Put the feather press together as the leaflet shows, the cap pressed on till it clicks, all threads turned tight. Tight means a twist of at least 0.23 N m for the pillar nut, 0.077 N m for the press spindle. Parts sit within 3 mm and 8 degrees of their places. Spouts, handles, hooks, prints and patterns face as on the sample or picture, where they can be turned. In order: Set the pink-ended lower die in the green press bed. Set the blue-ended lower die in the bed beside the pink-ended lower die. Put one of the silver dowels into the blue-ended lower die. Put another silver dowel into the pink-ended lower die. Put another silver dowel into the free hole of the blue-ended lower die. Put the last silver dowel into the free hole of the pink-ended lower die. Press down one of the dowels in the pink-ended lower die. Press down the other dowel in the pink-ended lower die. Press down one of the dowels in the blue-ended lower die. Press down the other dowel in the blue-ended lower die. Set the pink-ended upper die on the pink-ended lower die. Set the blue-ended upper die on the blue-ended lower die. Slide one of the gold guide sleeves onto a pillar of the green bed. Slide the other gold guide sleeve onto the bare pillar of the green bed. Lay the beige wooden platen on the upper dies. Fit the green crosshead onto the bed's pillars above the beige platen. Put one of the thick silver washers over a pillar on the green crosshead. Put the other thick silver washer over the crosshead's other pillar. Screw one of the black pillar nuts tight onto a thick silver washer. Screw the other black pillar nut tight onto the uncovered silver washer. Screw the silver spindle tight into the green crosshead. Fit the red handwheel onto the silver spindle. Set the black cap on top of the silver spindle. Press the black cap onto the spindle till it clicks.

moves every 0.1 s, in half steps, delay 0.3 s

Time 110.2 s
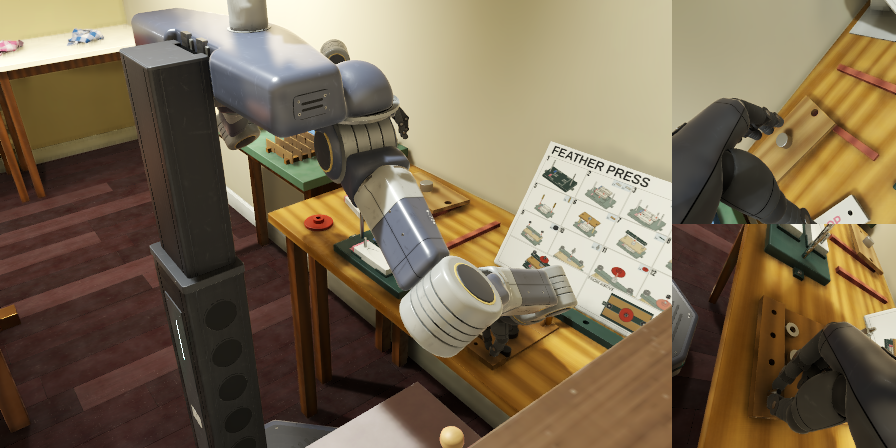C531 R566695458500600500475500597000t515536624i517553625m507544571r490540563l479540557e527611384 L524644596500600500403500475096t515512623i521394624m504394625r487393622l472396602e433634595

R462462561m500500497r500500497l500500498e524482504
R453464576e533484509
R449466580m500500497r500501497l500500498e545484516
R447468582e552490525
R447468582e559492533
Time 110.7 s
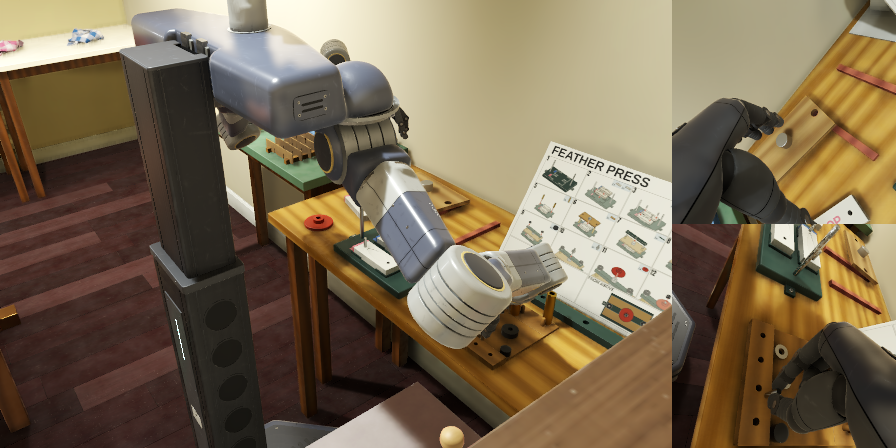C531 R560687468500600500475500597000t515536624i517553625m507544567r490540559l479540554e532606384 L524644595500600500403500475096t515512623i521394624m504394625r487393622l472396602e433634595

R446472584t502512496m500501498r499501499l500501499
R446474584
R446478586
R446482586i501488496r500502499
R446486586
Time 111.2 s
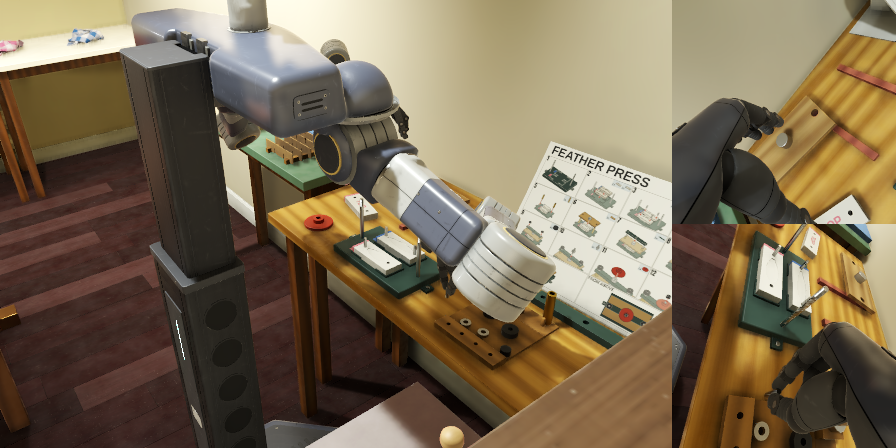C531 R546679490500600500474500597000t515536624i517553625m507544563r490541556l479541552e549605394 L524644596500600500403500475096t515512623i521394624m504394625r487393622l472396602e433634595

R446492584
R446502584
R449514582
R456528568
R465540551
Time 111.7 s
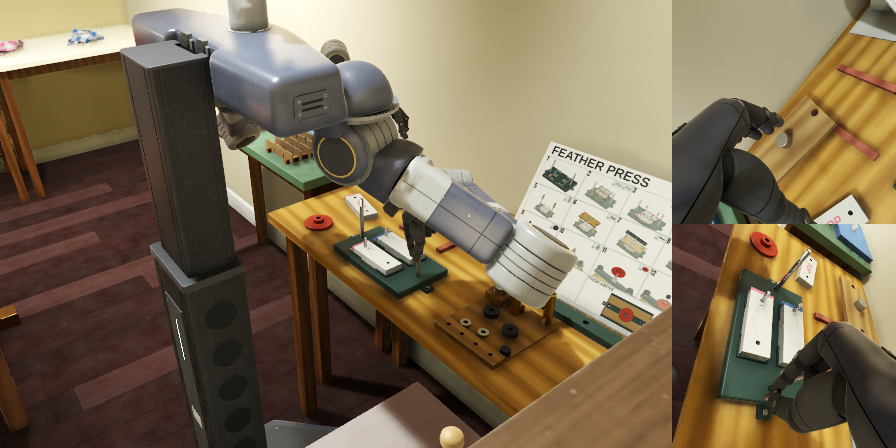C531 R532675514500600500474500597000t515537624i516554626m507545563r490543556l478542551e561620417 L524644596500600500403500475096t515512623i521394624m504394625r487393622l472396602e433634595

R479538528
R491532509
R496518502
R498506498
hold
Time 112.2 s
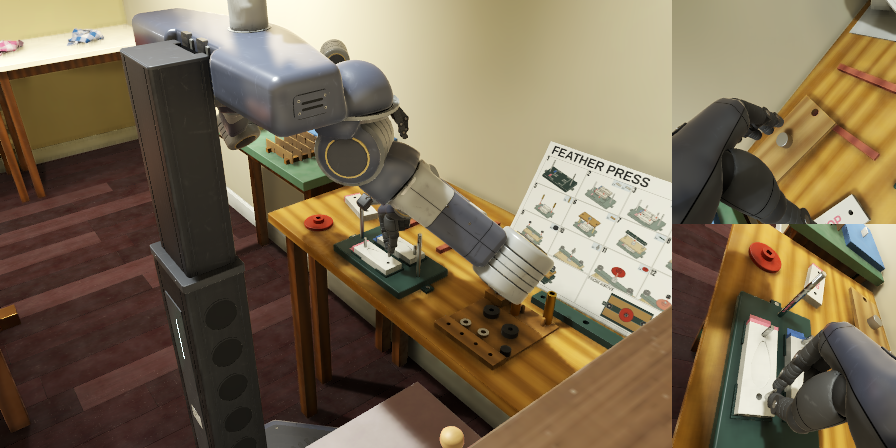C531 R523684528500600499475500597000t515537624i516554626m507545563r490543556l478542551e559632431 L523644596500600500403500475096t515512623i521394624m504394625r487393622l472396602e433634595

R500498498
hold
R500502498502500504500
R502504498503500508500
R502506498501500508500
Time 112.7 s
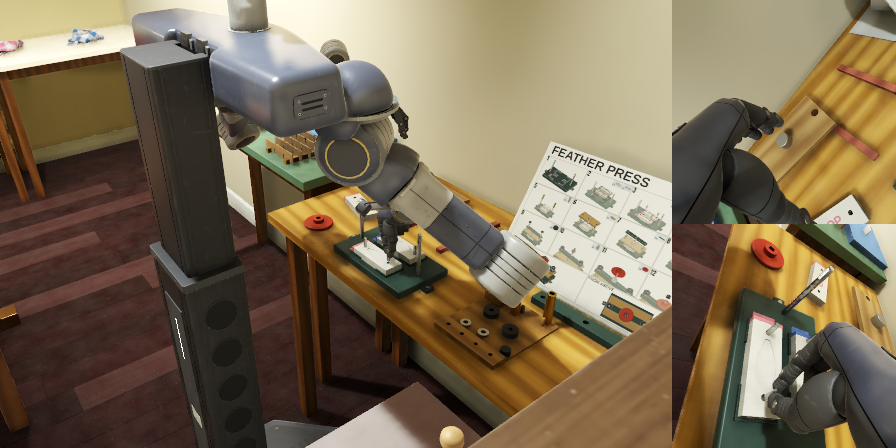C531 R523685528500600500475500597000t515537624i516554626m507545563r490543556l478542551e559632431 L523644596500600500403500475096t515512623i521394624m504394625r487393622l472396602e433634595

R500504498
R498504498
hold
R498502498
R500502498
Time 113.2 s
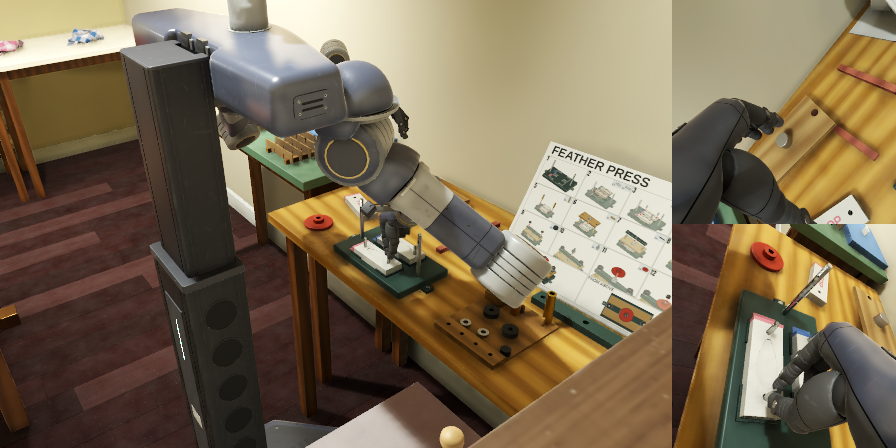C531 R523687528495600501475498597000t515537624i516554626m507545563r490543556l478542551e559631430 L524644596500600500403500475096t515512623i521394624m504394625r487393622l472396602e433634595

hold
hold
hold
Rt501506499i501494498
R498498498t500501500i500499500
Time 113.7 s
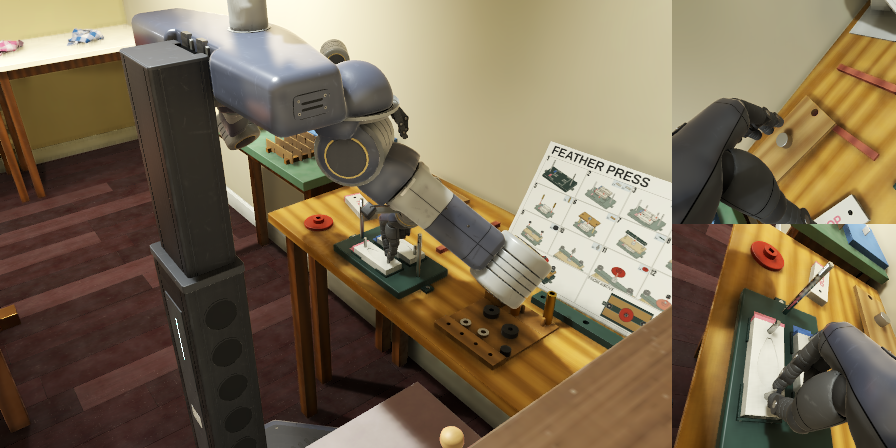C531 R523687528495600501475498597000t515537624i516554626m507545563r490543556l478542551e559631430 L523644596500600500403500475096t515512623i521394624m504394625r487393622l472396602e433634595

Rt500499500i500502500
R498496500t500497500i500503500
R498482500t500496499i499503499
R498468498t500492500i499510500m500500502r500499502l500499502
R498476498t500494500i499509500m500497504r500496503l500499504
Rt500497501m500500505r500499505l500499503
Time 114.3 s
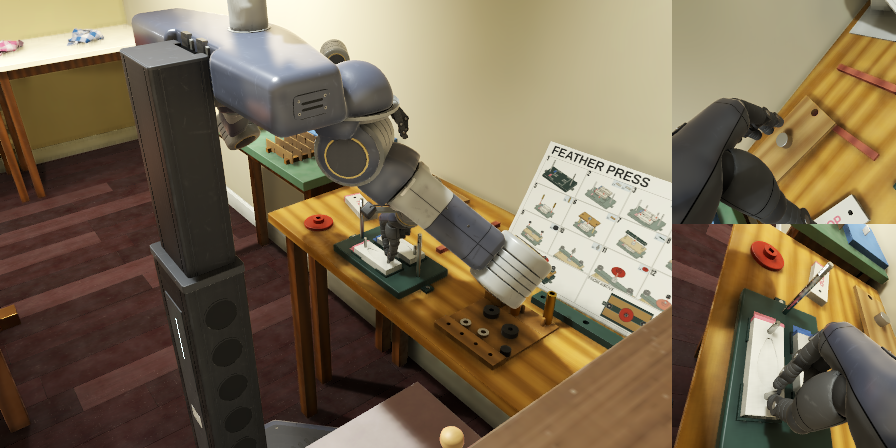C531 R523687528495600501475498597002t515534624i516556626m507545563r490543556l478542551e560631430 L524644596500600500403500475096t515512623i521394624m504394625r487393622l472396602e433634595

Rm500500504r500499503l501499505
Rm499502505r500501505l501499504
Rm499500502r500500502l500500501
Rt515507499i500507501m500499504r500500502
Rt539523491i499539497m499507532r500497515l500499504
